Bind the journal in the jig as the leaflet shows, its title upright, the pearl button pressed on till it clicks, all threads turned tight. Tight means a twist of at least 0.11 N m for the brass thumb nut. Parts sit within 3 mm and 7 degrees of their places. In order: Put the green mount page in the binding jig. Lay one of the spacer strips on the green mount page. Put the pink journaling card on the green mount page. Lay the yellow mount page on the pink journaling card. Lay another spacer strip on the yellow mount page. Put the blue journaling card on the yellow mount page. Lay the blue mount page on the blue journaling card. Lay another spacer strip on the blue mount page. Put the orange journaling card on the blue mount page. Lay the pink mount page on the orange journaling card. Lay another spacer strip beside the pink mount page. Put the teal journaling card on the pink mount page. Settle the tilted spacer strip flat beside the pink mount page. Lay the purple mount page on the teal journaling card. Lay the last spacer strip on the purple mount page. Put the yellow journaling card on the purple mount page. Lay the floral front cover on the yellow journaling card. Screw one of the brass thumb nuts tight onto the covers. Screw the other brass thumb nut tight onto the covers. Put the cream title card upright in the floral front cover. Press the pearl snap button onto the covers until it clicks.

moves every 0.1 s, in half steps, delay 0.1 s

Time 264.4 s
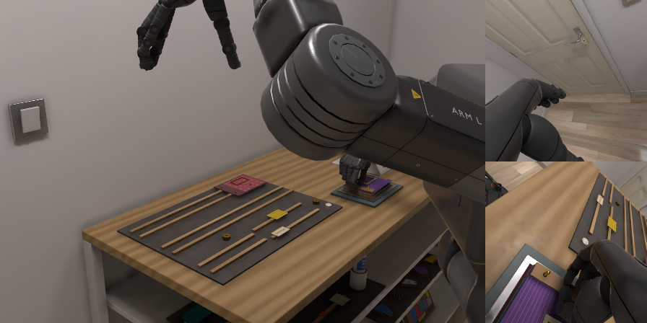C521 R585656602500600500437500422000t518538606i519556607m507543574r490540566l478539559e633594558 L482531424500600500600500492096t515512623i521394624m504394625r487393622l472396602e519528358

hold
hold
R500498500
R501500498
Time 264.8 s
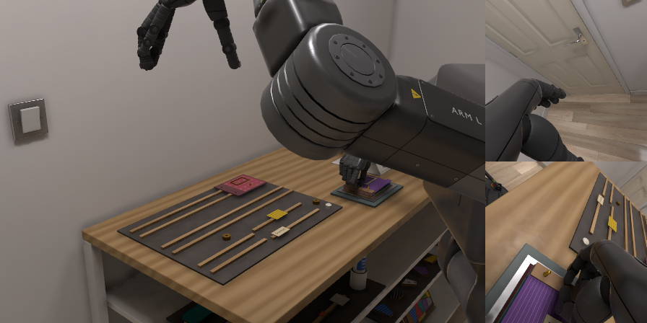C521 R585656602500600500437500423000t518538607i519556608m507543574r490540566l478539559e633594557 L482531424500600500600500492096t515512623i521394624m504394625r487393622l472396602e519528358

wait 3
R498500499
hold
hold
Ri499500501
hold
hold
Ri499501501
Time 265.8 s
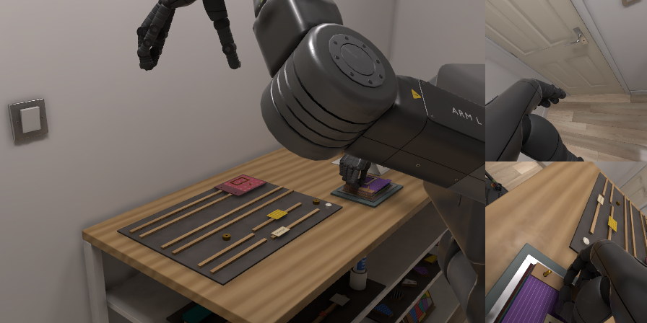C521 R585656602500600500437500422000t518538606i519556608m507543574r490540566l478539559e633594558 L482531424500600500600500492096t515512623i521394624m504394625r487393622l472396602e519528358

hold
Rt499500500
R498494499t500496500i499505501
R498480499t500489500i498512501
R494466495500504500500t499486500i497517500
R482460487500514500500t499486500i498514499
R470464479500524500500i499507499
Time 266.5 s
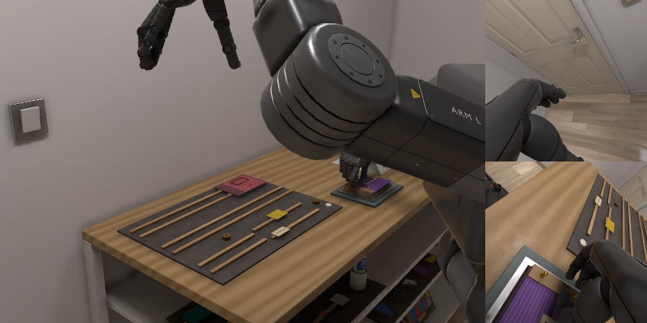C521 R584652601500600500435500424016t517526606i517570608m507543574r490540566l478539559e635594557 L482531424500600500600500492096t515512623i521394624m504394625r487393622l472396602e519528358

R457472473500532503500
R450480469499536502500
R448484471500538500500
R450486472500540500500
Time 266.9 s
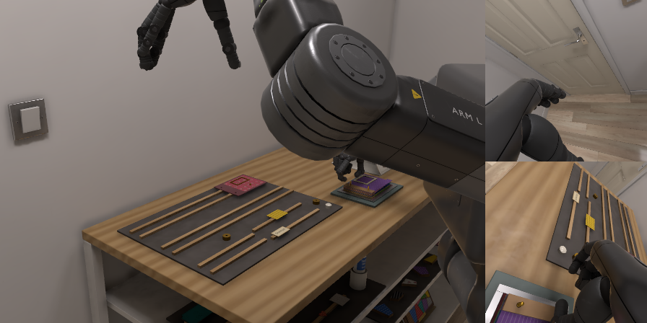C521 R575647596500600500419500441024t517520606i516574608m507543574r490540566l478539559e639597552 L482531424500600500600500492096t515512623i521394624m504394625r487393622l472396602e519528358

R448490468500540500500
R442492466499538502500e511514481
R442496466500538503500
R447498467502540501500
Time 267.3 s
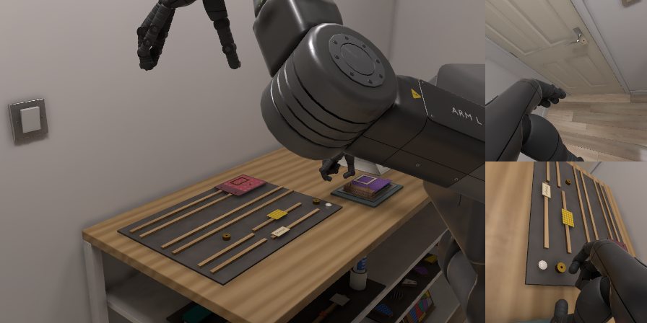C521 R564645590500600500406500466024t517520606i516574608m507543574r490540566l478539559e642601548 L482531424500600500600500492096t515512623i521394624m504394625r487393622l472396602e519528358

R447498467500540500500
R445496468499538502500
R445496468499538502500
R445498468500540500500
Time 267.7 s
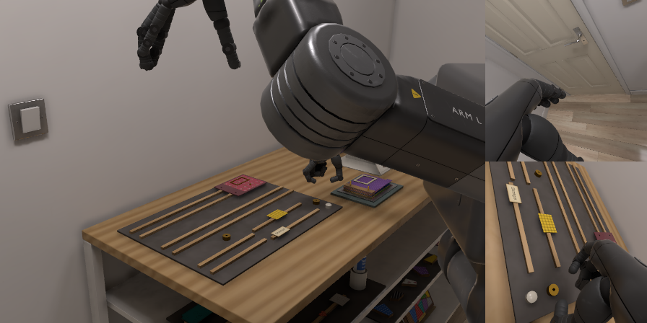C521 R553645583499600500400499494024t517520606i516574608m507543574r490540566l478539559e641604546 L482531424500600500600500492096t515512623i521394624m504394625r487393622l472396602e519528358

R444498467500540500500
R445500465502540501500
R447508467500540500500
R448514468500540500500
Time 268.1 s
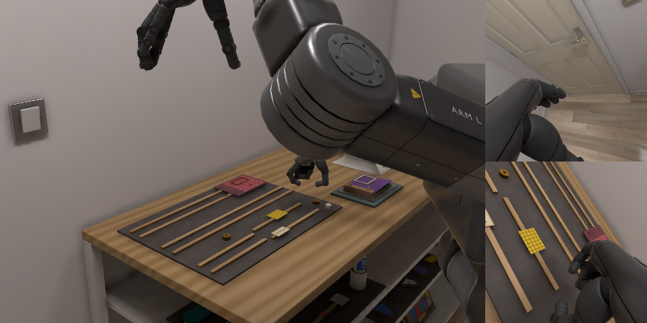C521 R542646576500600500403500522024t517520606i516574608m507543574r490540566l478539559e636608545 L482531424500600500600500492096t515512623i521394624m504394625r487393622l472396602e519528358

R447520470500540500500
R448522468500538500500
R448522468502538501500
R451520471502536501500
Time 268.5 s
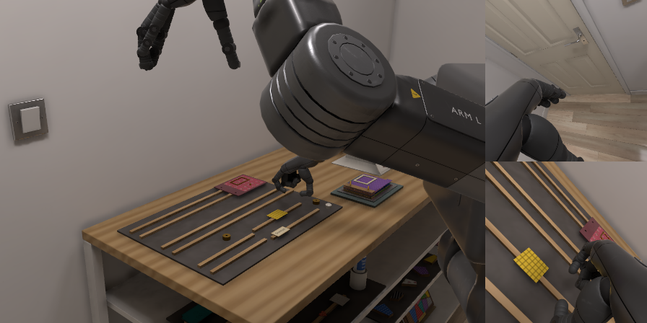C521 R531650570500600499413500549024t517520606i516574608m507543574r490540566l478539559e626617542 L482531424500600500600500492096t515512623i521394624m504394625r487393622l472396602e519528358

R463514478500528500500
R476510485500518500500
hold
hold
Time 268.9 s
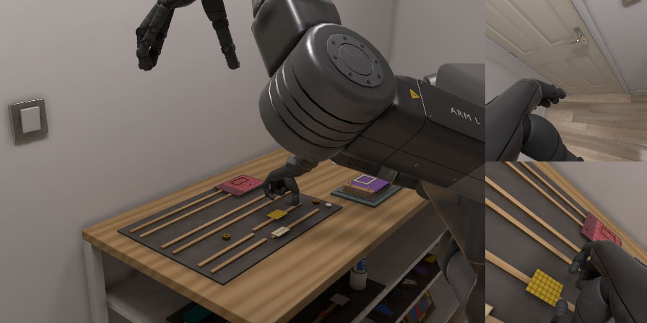C521 R524654566500600500423500564024t517520606i516574608m507543574r490540566l478539559e619622539 L482531424500600500600500492096t515512623i521394624m504394625r487393622l472396602e519528358

R501496498
hold
R498498496
R497506492
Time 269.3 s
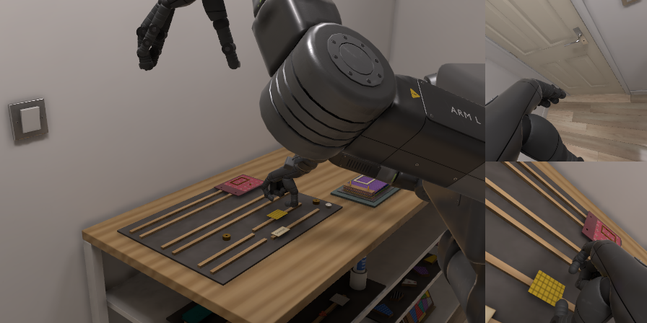C521 R524654566500600500423500564024t517520606i516574608m507543574r490540566l478539559e619622539 L482531424500600500600500492096t515512623i521394624m504394625r487393622l472396602e519528358

R495516488
R496524486
R496526489
R498524493
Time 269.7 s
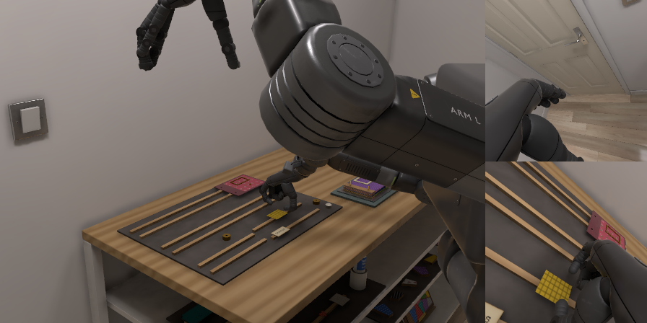C521 R523658564500600500423500564024t517520606i516574608m507543574r490540566l478539559e619624536 L482531424500600500600500492096t515512623i521394624m504394625r487393622l472396602e519528358

R500518497
R501508498
R500502497
hold
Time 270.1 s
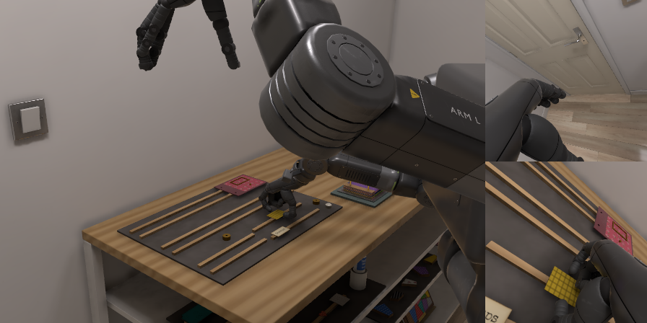C521 R523661564500600500423500564024t517520606i516574608m507543574r490540566l478539559e619625535 L482531424500600500600500492096t515512623i521394624m504394625r487393622l472396602e519528358

Rt500502500i500497500
Rt501508500i501491500
Rt501511500i501488500
Rt501510500i501495500
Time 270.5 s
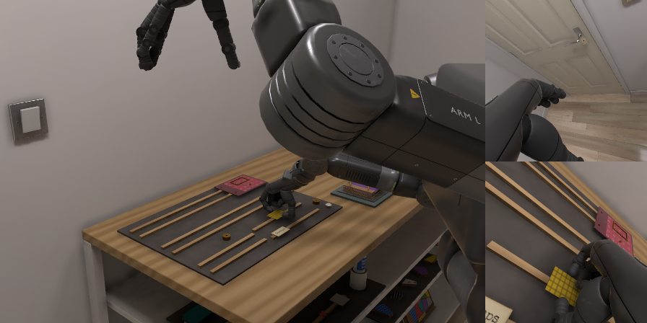C521 R522661563499600500423500564018t517523607i517569609m507543574r490540566l478539559e619625535 L482531424500600500600500492096t515512623i521394624m504394625r487393622l472396602e519528358

Rt500499499i501498498
Rt500501498i501496497m500500497r500500498l501501498
Ri501495497r500500497
R501496498t500504499i500495499m500500497r500500497l501500497
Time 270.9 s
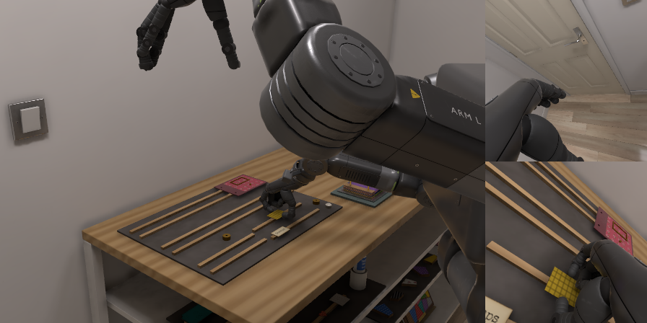C521 R523661563500600500423500564019t517523607i517569608m507543572r490540564l479540558e619625535 L482531424500600500600500492096t515512623i521394624m504394625r487393622l472396602e519528358

R501490498m500500497r500500497l500500498
R501482498t500504498m500500497r500500497l500500498
R498474499i501495498m500500497r500500497l500500498
R498466499
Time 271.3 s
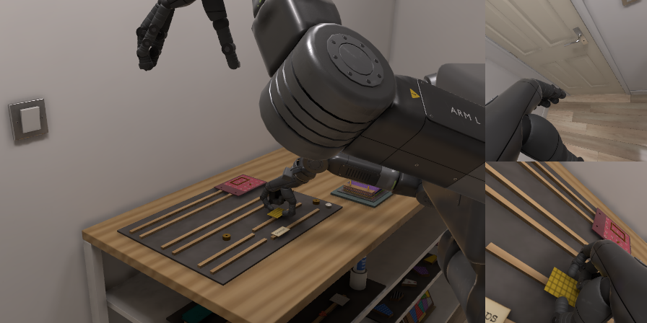C521 R523658563500600500423500564018t517523607i517569608m507543568r490540561l479540555e619624536 L482531424500600500600500492096t515512623i521394624m504394625r487393622l472396602e519528358

R500464497m500500497r500501498l500501498
R501474498
hold
Rm500501499r500501499l500501499
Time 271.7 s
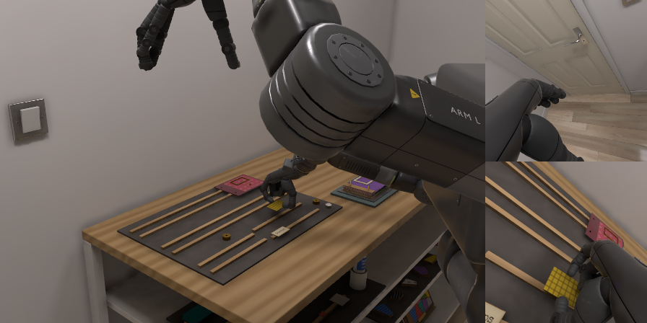C521 R523654564500600500423500564019t517523607i517569609m507544565r490541558l478541553e618623538 L482531424500600500600500492096t515512623i521394624m504394625r487393622l472396602e519528358

hold
R503496500
R513490506r499501499
R528482519
R551468536
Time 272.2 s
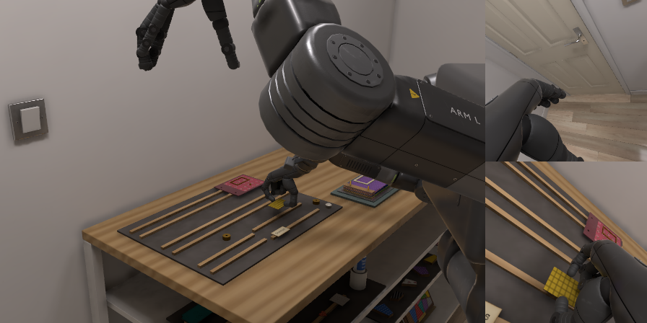C521 R525652566500600500423500564019t517523607i517569609m507544565r490542558l478541553e620622538 L482531424500600500600500492096t515512623i521394624m504394625r487393622l472396602e519528358

R570460551499498502500
R582466558
R588476564499500502500
R589488565499500502500
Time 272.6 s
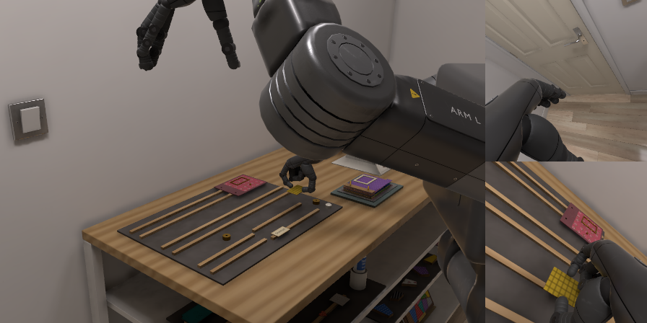C521 R541646578498600499422500563019t517523607i517569609m507544565r490542557l478541552e633616539 L482531424500600500600500492096t515512623i521394624m504394625r487393622l472396602e519528358

R591496566
R590498568497498500500
R590498568
R590500568499500502500
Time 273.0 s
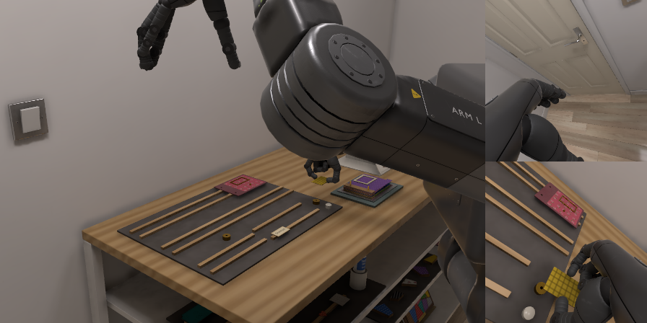C521 R563645594497600497422500562019t517523607i517569609m507544565r490542557l478541552e645610537 L482531424500600500600500492096t515512623i521394624m504394625r487393622l472396602e519528358

R591500566499500502500
R589500565499500502500
R588504566499500502500
R587512565499500502500
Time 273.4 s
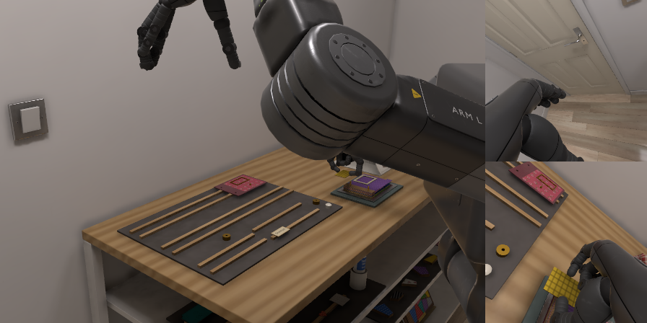C521 R579646607496600496422499562019t517523607i517569609m507544565r490542557l478541552e650606536 L482531424500600500600500492096t515512623i521394624m504394625r487393622l472396602e519528358

R582518561
R566522549499500502500
R545526534
R522528517
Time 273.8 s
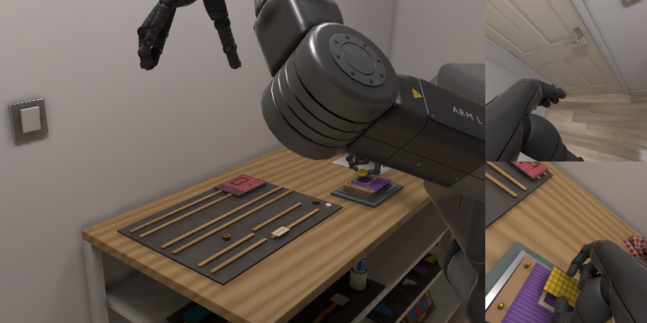C521 R594652618494600494422499562019t517523607i517569609m507544565r490542557l478541552e650604538 L482531424500600500600500492096t515512623i521394624m504394625r487393622l472396602e519528358

R507528504
hold
R497504497
R497498497
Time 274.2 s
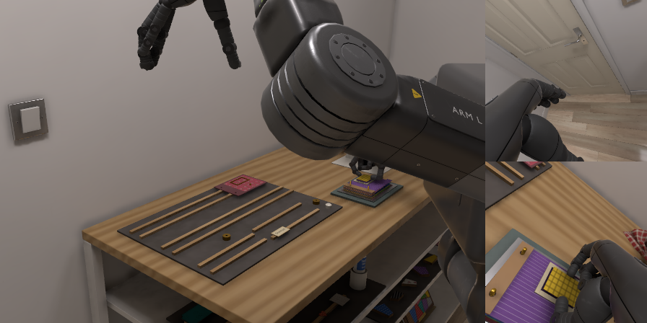C521 R595655618495600495422499562019t517523607i517569609m507544565r490542557l478541552e649606537 L482531424500600500600500492096t515512623i521394624m504394625r487393622l472396602e519528358

hold
R498498499
R498502499500498500500
R497504497
hold
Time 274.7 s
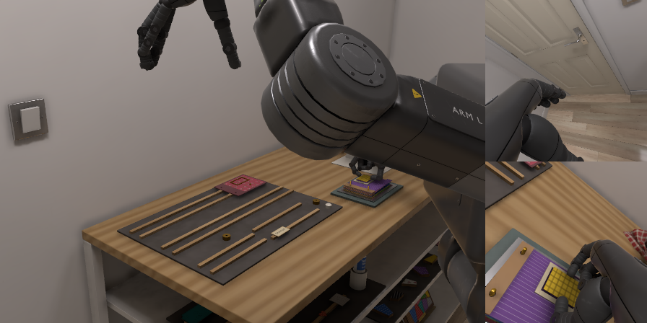C521 R595656618495600494421499561019t517523607i517569609m507544565r490542557l478541552e649606537 L482531424500600500600500492096t515512623i521394624m504394625r487393622l472396602e519528358

hold
hold
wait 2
Rt499502499i501495498
Rt499501499i500498499
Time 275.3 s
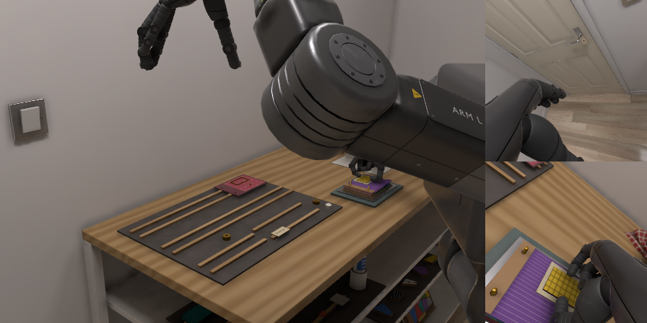C521 R594656618495600494421499561019t517523607i517569608m507544565r490542557l478541552e649606537 L482531424500600500600500492096t515512623i521394624m504394625r487393622l472396602e519528358

Rt500499500i500501500
hold
Rt500497500i500502500
Rt500497500i500503500
